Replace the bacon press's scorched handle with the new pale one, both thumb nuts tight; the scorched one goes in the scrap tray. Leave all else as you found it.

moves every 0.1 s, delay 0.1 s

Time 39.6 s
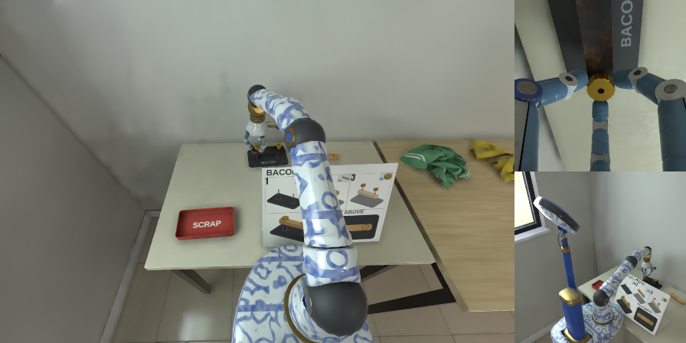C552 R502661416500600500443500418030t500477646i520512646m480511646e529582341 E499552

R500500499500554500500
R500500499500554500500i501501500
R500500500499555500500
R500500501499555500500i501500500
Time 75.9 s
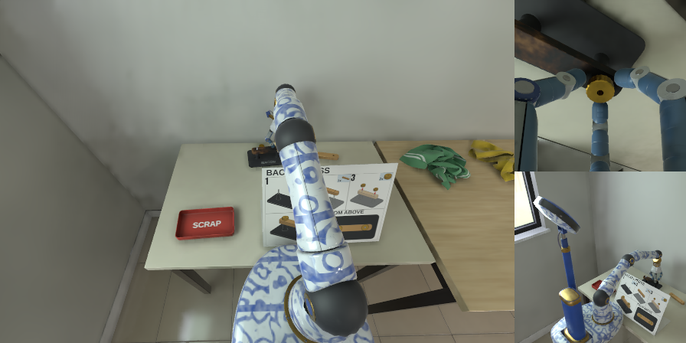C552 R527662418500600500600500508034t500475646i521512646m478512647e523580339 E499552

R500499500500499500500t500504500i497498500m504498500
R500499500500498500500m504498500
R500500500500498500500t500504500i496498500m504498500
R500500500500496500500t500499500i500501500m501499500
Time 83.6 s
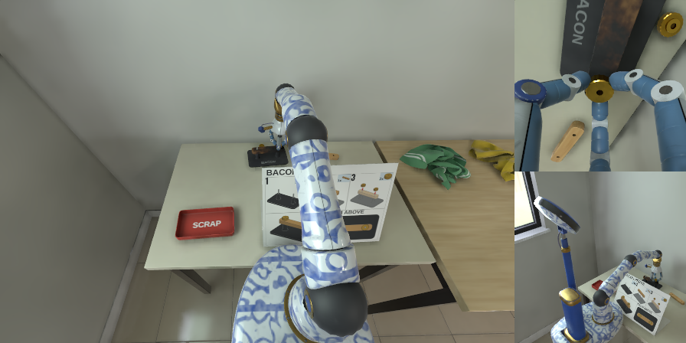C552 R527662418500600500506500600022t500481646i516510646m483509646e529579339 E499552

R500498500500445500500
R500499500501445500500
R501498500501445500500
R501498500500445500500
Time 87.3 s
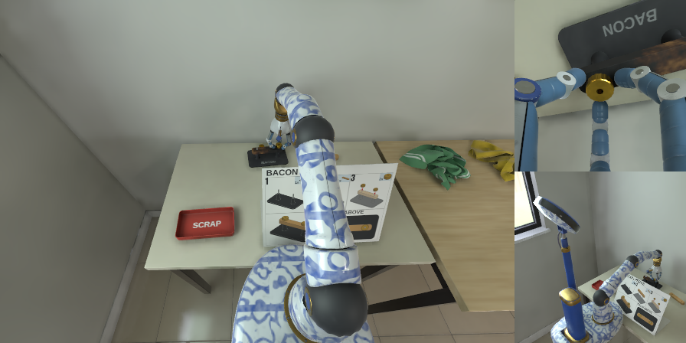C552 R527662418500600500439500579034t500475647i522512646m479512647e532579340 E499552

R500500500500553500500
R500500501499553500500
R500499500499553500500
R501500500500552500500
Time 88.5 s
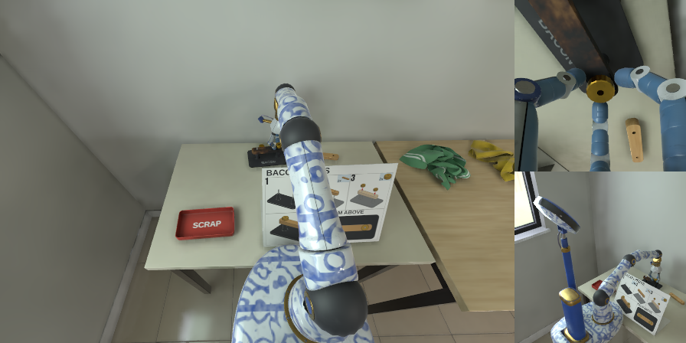C552 R527662418500600500579500561034t500475647i522512646m479512647e525580339 E499552

R500500500500497500500t500506500i496498500m505497500
R500500500500496500500t500502499i497499499m503499499
R500500500500489500500t500506497i493496497m508496496
R501500500500479500500t500508496i490494495m511494494
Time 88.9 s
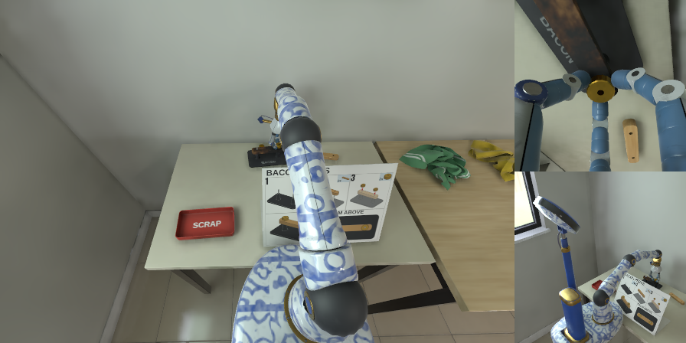C552 R527661418500600500575500566025t500480647i518511646m482510647e526580340 E499552

R501499500500465500500
R500499500501454500500
R500499500501448500500t500509496i490494495m511494495
R500499500500447500500t500510496i488493495m513493494e505500500
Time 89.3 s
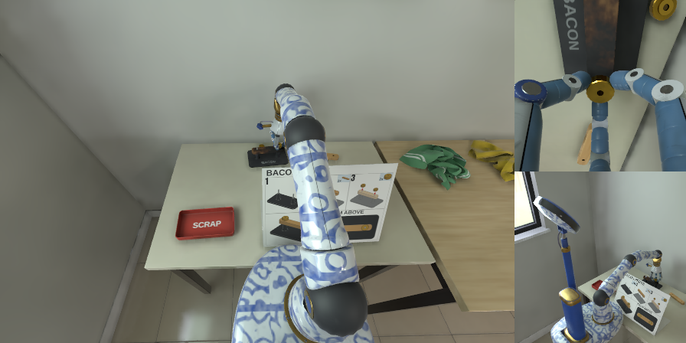C552 R527662418500600500530500595023t500481646i517510646m483510646e528579339 E499552

R500499500500447500500t500511495i487492493m515492493
R500499500500448500500
R500499500500448500500
R500499500501447500500
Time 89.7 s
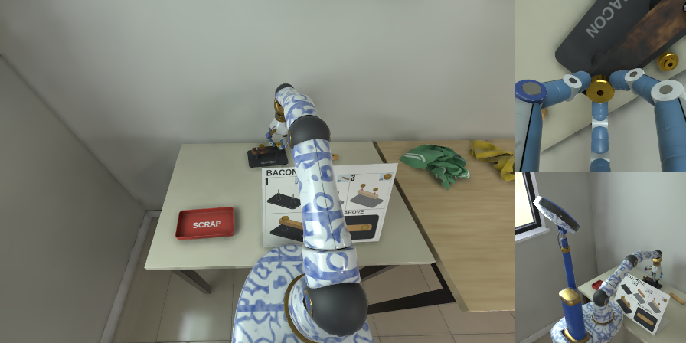C552 R527662418500600500447500585022t500481646i517509646m483509646e531579340 E499552

R500498500501447500500
R500498500500447500500
R500498500500447500500
R500498500501448500500
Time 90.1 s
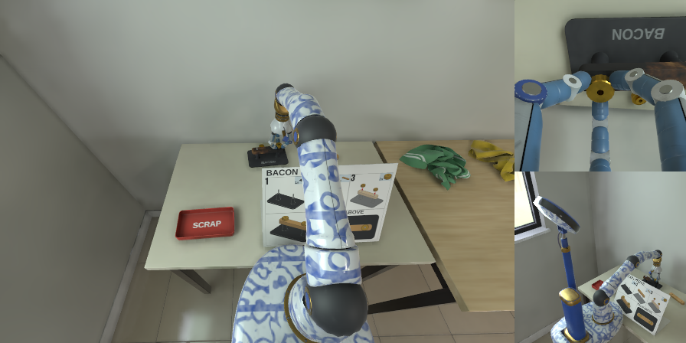C552 R527662418500600500403500523022t500481646i517509646m483509646e535579340 E499552

R500498500501447500500
R500498500500447500500
R500500500500448500500
R500500499500448500500
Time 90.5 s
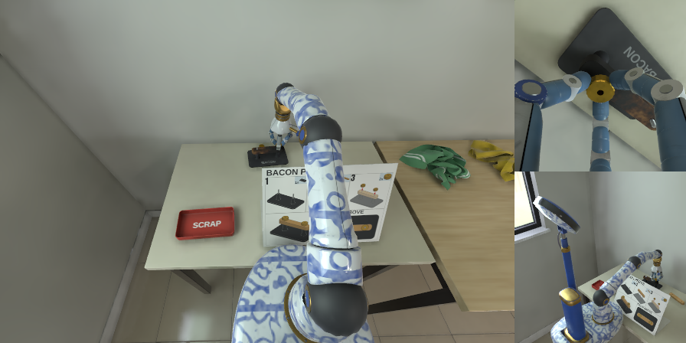C552 R527661418500600500414500449022t500481646i517509646m484510646e538580340 E499552

R500499499501447500500i486494493m513491492
R500498500501447500500
R500498500501447500500
R501498500500451500500
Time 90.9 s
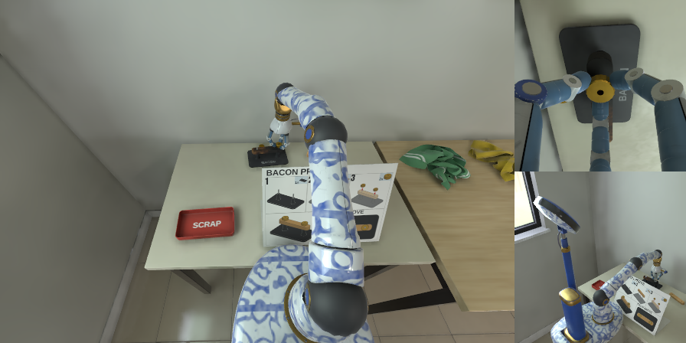C552 R527661418500600500474500404022t500481646i517509646m484509646e541580340 E499552

R500499500500469500500
R500499500500488500500
Rt500509496i489495495m510492495
Rt500507497i491496496m508494496
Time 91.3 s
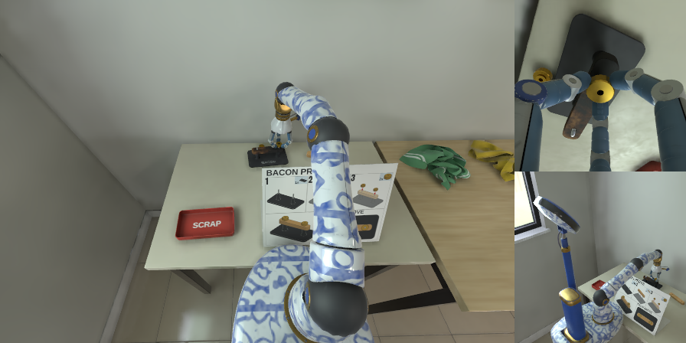C552 R527661418500600500502500400022t500481646i517509646m484509646e542581341 E499552

R500499500
R500493500
R500487499500502500500
R500486495500508500500
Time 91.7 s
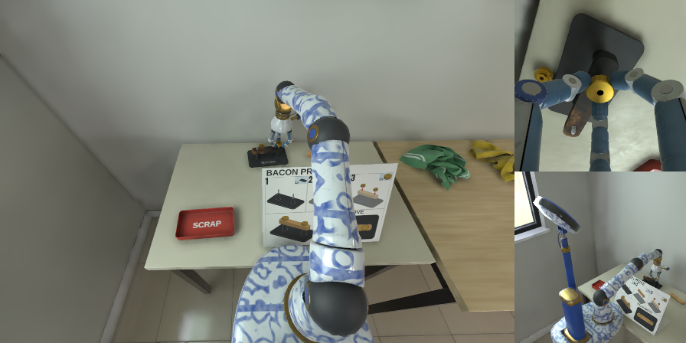C552 R527658418500600500501500400023t500481646i517509646m483509646e542580340 E499552

R499490489500516500500t500509496i490495495m510493494
R497501483500526500500t500510496i488494494m512492494
R496512478500535500500t500511495i487493493m513491492
R495519475499543500500m513491493
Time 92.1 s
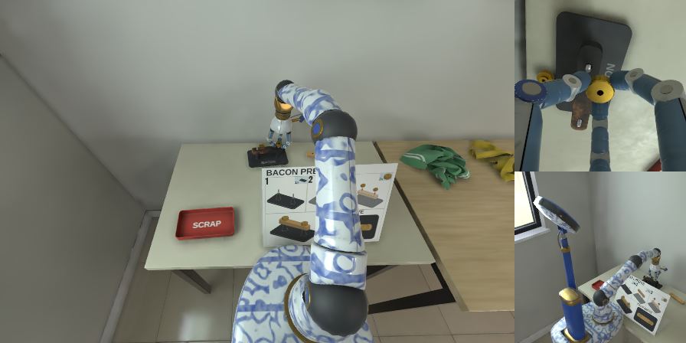C552 R526657413500600500472500404022t500481646i517509646m483509646e543574337 E499552

R495521473499548500500
R495522472499551500500
R496523472499551500500e484486490
R496525474499548500500
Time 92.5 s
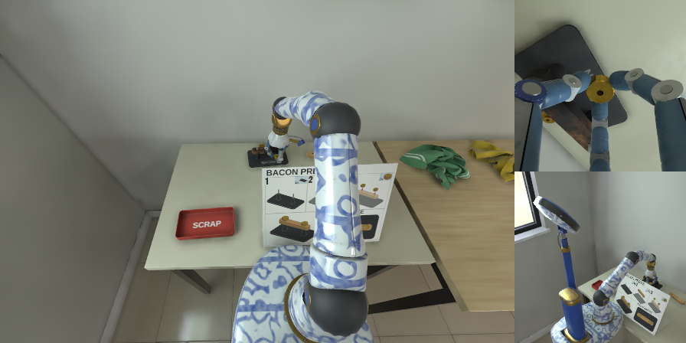C552 R524668400500600500412500453022t500481646i517509645m483509646e538564332 E499552

R496525478499543500500
R498523486499530500500
R500520493500517500500
R500512498500507500500
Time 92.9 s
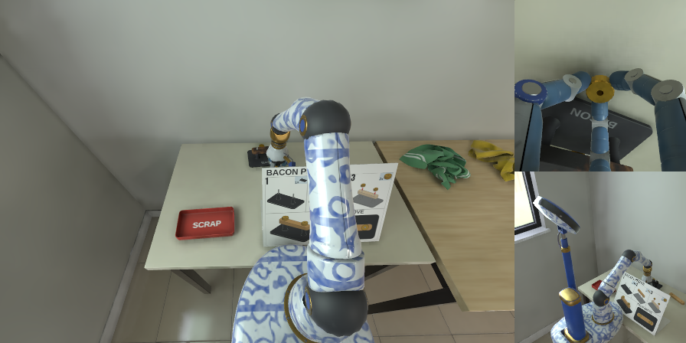C552 R523677394500600500400500495022t500481646i517509645m483509646e534563331 E499552

Rt500510496i489494495m511492494
Rt500509496i490495495m510493495
Rt500508497i492496496m508494496
Rt500506498i494497497m506495497
